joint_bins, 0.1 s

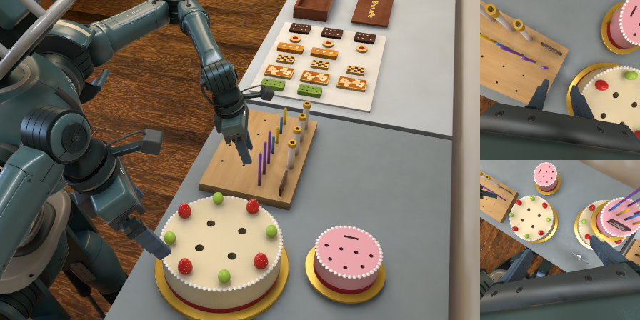R joints 125 73 -78 130 -64 96 -147, 327 -236 1250, 36 21 -91, 51 -86 0, 110. L joints 99 54 -102 122 -104 77 -108, 440 200 1022, 28 0 -96, 3 -100 1, 42. Torso joints 455. Base. Camera 504 -745 1822, -6 75 -66, 100 9 0

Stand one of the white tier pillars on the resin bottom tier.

128 128 128 128 128 128 128 255 127 130 129 112 133 127 111 98 128 128 128 128
